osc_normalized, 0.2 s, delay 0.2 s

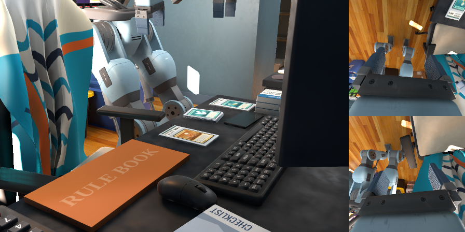R 393 -390 247, -7 17 -98, 13 -98 -18, 94. L 505 -78 276, 0 0 -100, 0 -100 0, 94. Camera 1059 -1328 341, -50 80 -33, 85 53 1

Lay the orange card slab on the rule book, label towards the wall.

[0.075, -0.049, -0.018, -0.020, 0.007, 0.002, -1.00, 0.000, 0.000, 0.000, 0.000, 0.000, 0.000, -1.00]
